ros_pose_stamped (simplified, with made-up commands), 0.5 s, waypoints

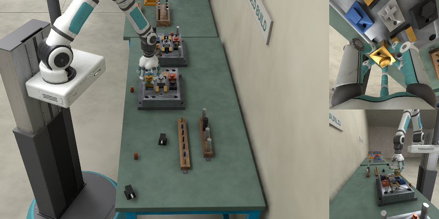R 291 416 986, 0 -1 -100, 41 -91 1, 46, tips 0 -35 145, 26 -9 145, 15 25 144, -15 25 145, -25 -9 145. Base. Camera 1019 -1078 2164, -30 71 -64, 92 40 1
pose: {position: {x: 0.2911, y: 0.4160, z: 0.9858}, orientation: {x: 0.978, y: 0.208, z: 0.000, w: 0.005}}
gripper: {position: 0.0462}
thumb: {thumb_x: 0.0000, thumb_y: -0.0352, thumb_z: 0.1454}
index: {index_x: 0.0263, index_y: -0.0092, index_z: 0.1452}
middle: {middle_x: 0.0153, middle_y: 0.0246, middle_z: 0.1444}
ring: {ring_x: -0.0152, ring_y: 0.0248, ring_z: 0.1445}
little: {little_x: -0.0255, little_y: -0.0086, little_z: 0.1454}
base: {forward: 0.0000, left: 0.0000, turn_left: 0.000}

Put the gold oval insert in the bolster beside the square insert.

pose: {position: {x: 0.2875, y: 0.4286, z: 0.9791}, orientation: {x: 0.977, y: 0.215, z: -0.001, w: 0.002}}
gripper: {position: 0.0311}
thumb: {thumb_x: 0.0000, thumb_y: -0.0060, thumb_z: 0.1299}
index: {index_x: -0.0127, index_y: 0.0047, index_z: 0.1152}
middle: {middle_x: 0.0145, middle_y: -0.0104, middle_z: 0.1264}
ring: {ring_x: -0.0148, ring_y: -0.0103, ring_z: 0.1260}
little: {little_x: 0.0145, little_y: 0.0043, little_z: 0.1144}
base: {forward: -0.0001, left: -0.0002, turn_left: 0.000}
